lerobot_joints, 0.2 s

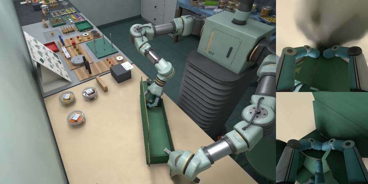R joints 88 29 -115 123 -163 92 115, 487 -116 34, 50 -2 -87, -70 59 -41, 1, tips 0 -6 130, 3 4 130, -14 -3 131. L joints 84 26 -111 44 -76 90 20, 592 209 15, -20 -39 -90, 75 53 -40, 12, tips 0 12 126, 11 -8 128, -13 -11 128. Torso joints 322. Base. Camera 898 381 805, -39 -58 -72, -81 58 -2
{"right_j1.pos": 88.2, "right_j2.pos": 29.3, "right_j3.pos": -114.6, "right_j4.pos": 123.0, "right_j5.pos": -163.4, "right_j6.pos": 91.6, "right_j7.pos": 115.0, "right_grip.pos": 1, "right_thumb_x.pos": 0.0, "right_thumb_y.pos": -6.2, "right_thumb_z.pos": 130.0, "right_index_x.pos": 3.2, "right_index_y.pos": 3.6, "right_index_z.pos": 129.9, "right_middle_x.pos": -14.3, "right_middle_y.pos": -2.9, "right_middle_z.pos": 131.0, "left_j1.pos": 83.8, "left_j2.pos": 25.6, "left_j3.pos": -111.4, "left_j4.pos": 43.8, "left_j5.pos": -76.3, "left_j6.pos": 90.5, "left_j7.pos": 19.8, "left_grip.pos": 9, "left_thumb_x.pos": 0.0, "left_thumb_y.pos": 11.8, "left_thumb_z.pos": 126.2, "left_index_x.pos": 10.8, "left_index_y.pos": -8.3, "left_index_z.pos": 128.1, "left_middle_x.pos": -12.8, "left_middle_y.pos": -10.8, "left_middle_z.pos": 128.5, "t1.pos": 321.8, "forward.pos": 0.0, "left.pos": 0.0, "turn_left.pos": 0.0}

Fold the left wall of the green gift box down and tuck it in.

{"right_j1.pos": 87.4, "right_j2.pos": 29.4, "right_j3.pos": -114.7, "right_j4.pos": 121.9, "right_j5.pos": -163.3, "right_j6.pos": 90.6, "right_j7.pos": 114.8, "right_grip.pos": 6, "right_thumb_x.pos": 0.0, "right_thumb_y.pos": 7.7, "right_thumb_z.pos": 119.4, "right_index_x.pos": -13.7, "right_index_y.pos": -7.6, "right_index_z.pos": 111.8, "right_middle_x.pos": 12.9, "right_middle_y.pos": -7.6, "right_middle_z.pos": 110.3, "left_j1.pos": 81.4, "left_j2.pos": 24.7, "left_j3.pos": -111.2, "left_j4.pos": 40.6, "left_j5.pos": -75.8, "left_j6.pos": 90.4, "left_j7.pos": 17.8, "left_grip.pos": 0, "left_thumb_x.pos": 0.0, "left_thumb_y.pos": 5.1, "left_thumb_z.pos": 123.1, "left_index_x.pos": -4.4, "left_index_y.pos": 2.3, "left_index_z.pos": 116.3, "left_middle_x.pos": 0.8, "left_middle_y.pos": 1.0, "left_middle_z.pos": 117.1, "t1.pos": 321.1, "forward.pos": 0.0, "left.pos": 0.0, "turn_left.pos": 0.0}
